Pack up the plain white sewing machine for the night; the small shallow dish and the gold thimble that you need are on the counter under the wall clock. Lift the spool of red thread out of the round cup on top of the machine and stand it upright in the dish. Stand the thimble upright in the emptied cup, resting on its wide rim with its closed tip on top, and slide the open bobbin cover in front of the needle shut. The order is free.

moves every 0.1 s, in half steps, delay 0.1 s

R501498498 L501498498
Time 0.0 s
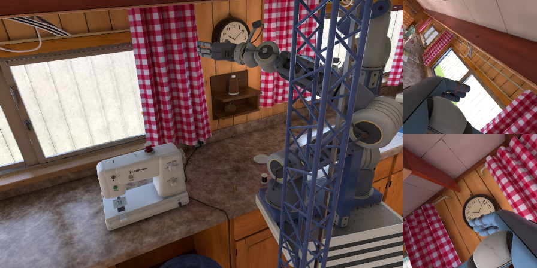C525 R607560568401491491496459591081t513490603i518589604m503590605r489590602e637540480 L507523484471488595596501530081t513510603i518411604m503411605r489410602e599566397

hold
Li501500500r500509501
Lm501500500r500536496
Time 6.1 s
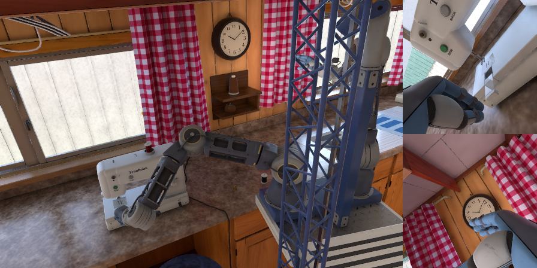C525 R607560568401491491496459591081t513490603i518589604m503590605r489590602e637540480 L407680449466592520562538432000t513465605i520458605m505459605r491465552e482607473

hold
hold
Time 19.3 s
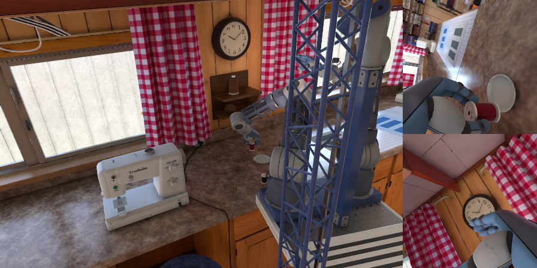C525 R607560568401491491496459591081t513490603i518589604m503590605r489590602e637539480 L559673580491594532404500473026t513480605i520442605m505442605r492464547e598586529

L564560536500514500500e523548513
L553560526501510498500e519544512
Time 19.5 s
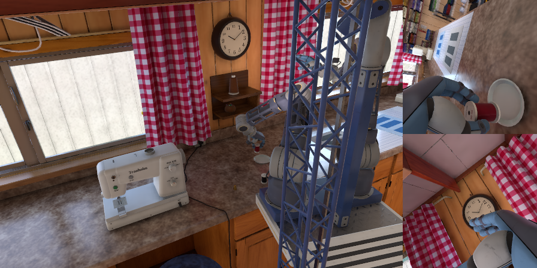C525 R607560568401491491496459591081t513490603i518589604m503590605r489590602e637540480 L567680585493594533402500480026t513480604i520442605m505442605r492464547e601591530

L535548517e511538512
L516532509
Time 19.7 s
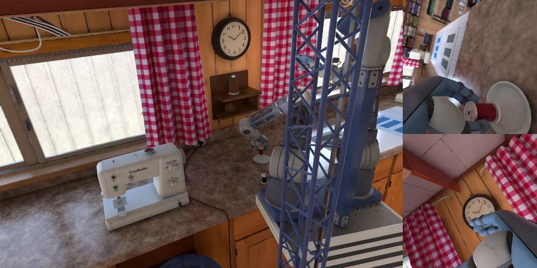C525 R607560568401491491496459591081t513490603i518589604m503590605r489590602e637540480 L572687587494594533401500483026t512480604i520442605m505442605r492464547e603596532

L506516502502500501500
hold
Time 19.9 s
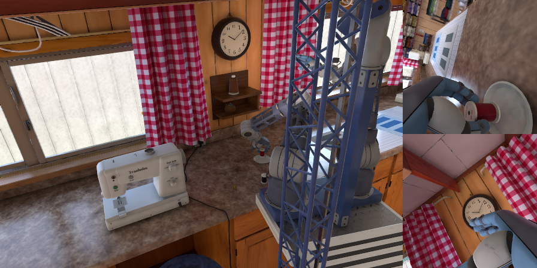C525 R607560568401491491496459591081t513490603i518589604m503590605r489590602e637539480 L573690588494594533401500483026t512480604i520442605m505442605r492464547e604600533

hold
hold
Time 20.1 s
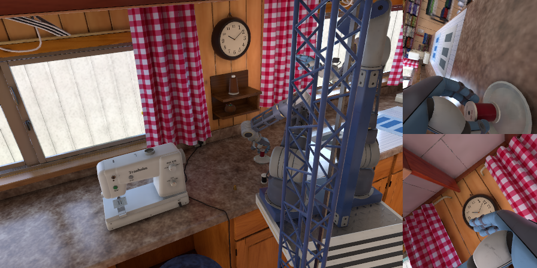C525 R607560568401491491496459591081t513490603i518589604m503590605r489590602e637539480 L573690588494594533401500483026t512480604i520442605m505442605r492464547e604600533

hold
hold
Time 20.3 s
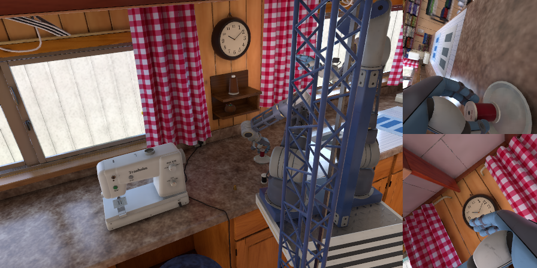C525 R607560568401491491496459591081t513490603i518589604m503590605r489590602e637539480 L573690588494594533401500483026t512480604i520442605m505442605r492464547e604600533

L498498499
hold
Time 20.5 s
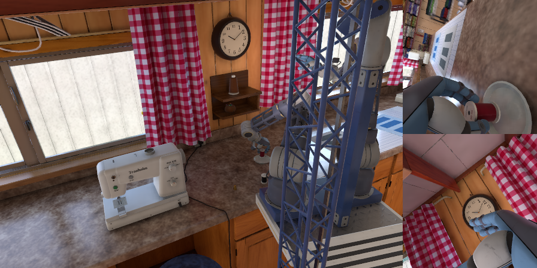C525 R607560568401491491496459591081t513490603i518589604m503590605r489590602e637539480 L573690588494594533401500483026t512480604i520442605m505442605r492464547e604600533

hold
hold
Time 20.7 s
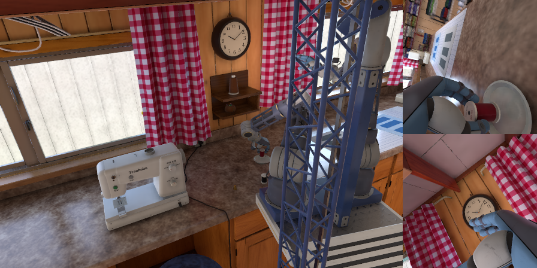C525 R607560568401491491496459591081t513490603i518589604m503590605r489590602e637539480 L573690589494594533401500483026t512480604i520442605m505442605r492464547e604600533

L501506496
L504516495
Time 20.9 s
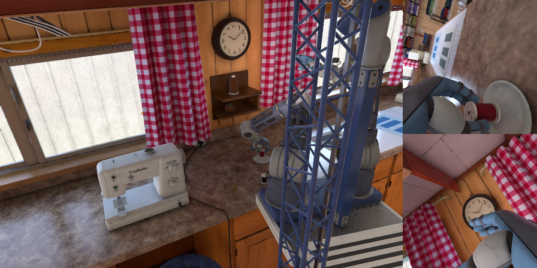C525 R607560568401491491496459591081t513490603i518589604m503590605r489590602e637539480 L573690589494594534401500483026t512480604i520442605m505442605r492464547e604600533

L503522497
L501522498
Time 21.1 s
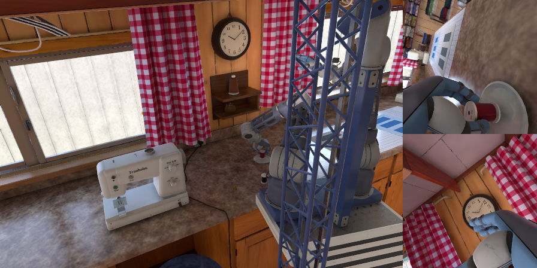C525 R607560568401491491496459591081t513490603i518589604m503590605r489590602e637539480 L574693588494594533401500483026t512480604i520442605m505442605r492464547e604601533

L501518498
L501510496
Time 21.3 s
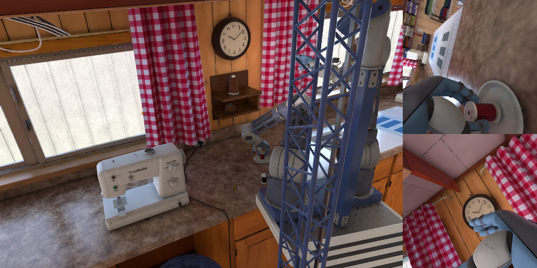C525 R607560568401491491496459591081t513490603i518589604m503590605r489590602e637539480 L574696588494594533401500483026t512480604i520442605m505442605r492464547e604603534

L501502498
Lt502488498
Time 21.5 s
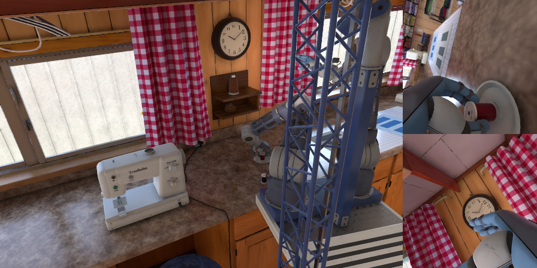C525 R607560568401491491496459591081t513490603i518589604m503590605r489590602e637539480 L574696588494594533401500483026t512480604i520442605m505442605r492464547e604603534

hold
hold
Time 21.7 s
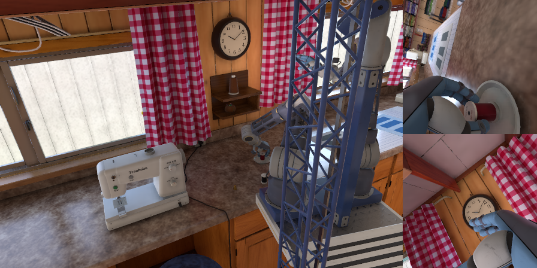C525 R607560568401491491496459591081t513490603i518589604m503590605r489590602e637539480 L574696588494594533401500483026t513480605i520442605m505442605r492464547e604603534

Lt501494499i499503500m500503499
L499500498t499500500i500500501m500500501
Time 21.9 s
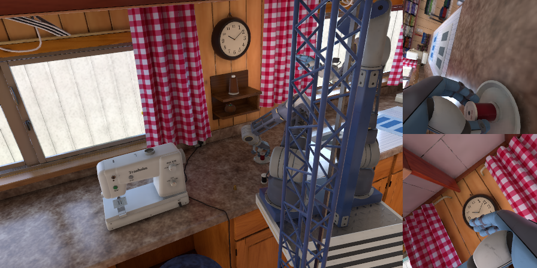C525 R607560568401491491496459591081t513490603i518589604m503590605r489590602e637539480 L574696588494594533401500483026t513480605i520442605m505442605r492464547e604603534

Lt500502500i500498500m500498500
Lt500504500i500496500m500496500
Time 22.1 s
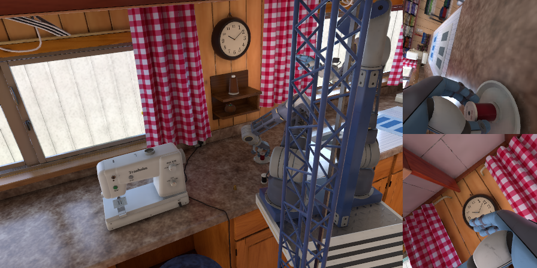C525 R607560568401491491496459591081t513490603i518589604m503590605r489590602e637539480 L574696588494594533401500483028t513481605i520441606m505441606r492464547e604603534

Lt500507499i500492499m500492499r500501502
Lr500501504
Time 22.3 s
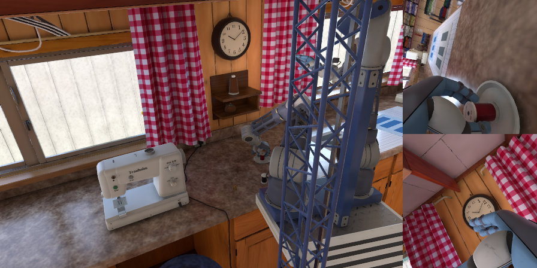C525 R607560568401491491496459591081t513490603i518589604m503590605r489590602e637539480 L574697588494594533401500483035t513485605i520437606m506437605r492464547e604604534

Lm500496500r500501504
Lt500501500r500501505
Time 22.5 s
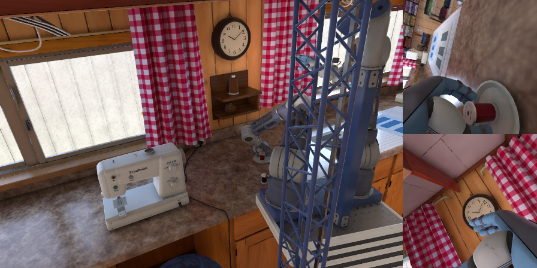C525 R607560568401491491496459591081t513490603i518589604m503590605r489590602e637539480 L574697588494594533401500483041t512488604i520434605m506434605r492465549e604604534

L501490498t500502500i500498500m500498500r500501504
L501478498r500501504
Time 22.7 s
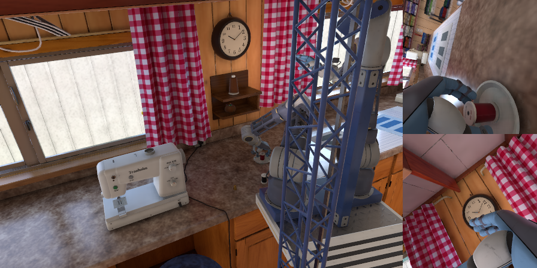C525 R607560568401491491496459591081t513490603i518589604m503590605r489590602e637539480 L574696588494594533401500483043t512489604i520433605m506433605r492465552e604604534

L498460493t500497500i499501500m500502500
L492442485t501491500i499504500m500505500r500501500e505466485
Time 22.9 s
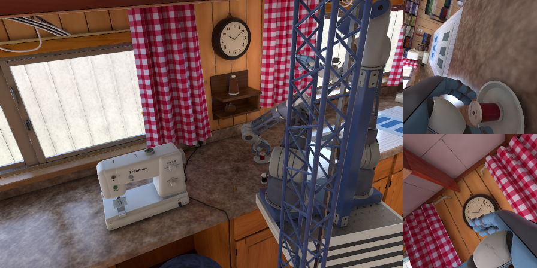C525 R607560568401491491496459591081t513490603i518589604m503590605r489590602e637539480 L574693588494594534401500483045t512490604i520432605m506432605r492466555e604602534

L476444468500498500500t500495500i500505500m500505500r500500501
L455464441498496499500t500497500i500502500m500502500r500500501
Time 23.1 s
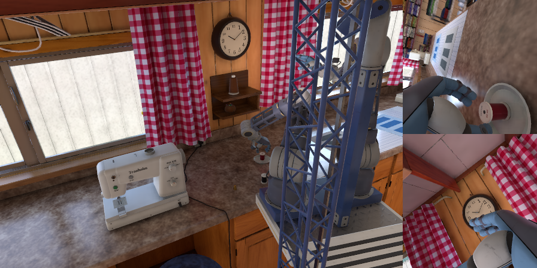C525 R607560568401491491496459591081t513490603i518589604m503590605r489590602e637539480 L572687586494594534401500483037t513484604i520435605m506435605r492466555e604598532

L441482424498496499500t500501500i500502500m500501500
L438492419498496499500t500497500m500502500r500500499e473490507
